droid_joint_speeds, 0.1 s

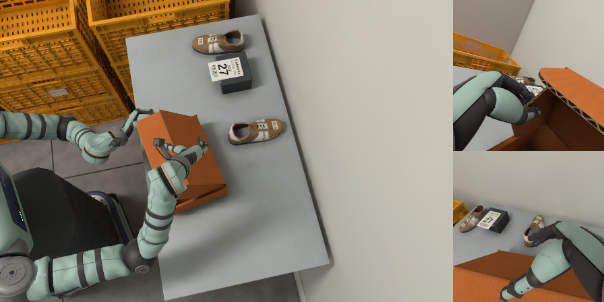R joints 81 30 -6 85 100 -128 118, 625 -89 291, -10 72 -69, 94 -17 -31, 81, tips 13 -8 104, 17 87 105, 3 87 105. L joints 50 9 -33 115 -2 -112 162, 591 53 184, 88 -38 -27, -41 -91 -4, 0, tips 14 -33 104, 19 -45 105, 3 -44 104. Torso joints 164. Base. Camera 586 -448 1266, 13 28 -95, 90 -44 0

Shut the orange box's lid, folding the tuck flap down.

[0.41, -0.42, -0.23, -0.92, 0.06, -0.02, -0.36, 0.00, 0.000, 0.000, 0.000, 0.000, 0.000, 0.000, 0.000, 0.000, 0.000, -0.01, 0.00, -0.01, 0.00, -0.01, 0.01, 0.01, 1.00, -0.013, 0.000, 0.000, 0.000, 0.000, 0.000, 0.000, 0.000, 0.000, 0.005, 0.000, 0.000, 0.00]
